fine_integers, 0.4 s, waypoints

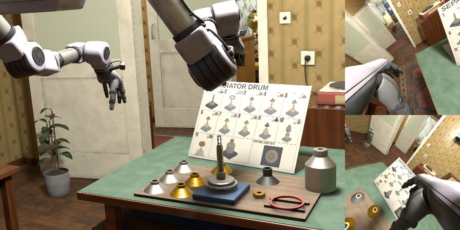R 478 -391 327, -1 3 -100, 100 -1 -1, 71, tips 15 -12 123, 26 104 124, 5 43 75, -11 40 66, -27 38 60. L 635 25 224, 0 0 -100, -100 0 0, 96, tips 15 12 123, 26 -105 124, 5 -106 125, -16 -106 122, -40 -102 103. Base. Camera -1055 -567 575, 95 22 -22, 21 -98 -6
47799,-39076,32735,-22121,-21948,-237,7116,1499,-1227,12299,2582,10441,12445,500,4335,7456,-1130,4002,6605,-2706,3774,5978,63522,2514,22370,22233,-22186,5,9600,1503,1197,12309,2592,-10542,12444,500,-10619,12530,-1612,-10633,12168,-3972,-10202,10318,0,0,0

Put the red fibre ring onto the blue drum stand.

39115,-45501,21856,-21666,-20704,-1454,7134,1499,-1201,12307,2592,10443,12443,500,4353,7457,-1137,3992,6682,-2671,3765,5994,63509,2530,22357,22240,-22189,-2,9600,1500,1197,12309,2592,-10542,12444,500,-10618,12530,-1612,-10633,12168,-3972,-10201,10319,-7,-4,0
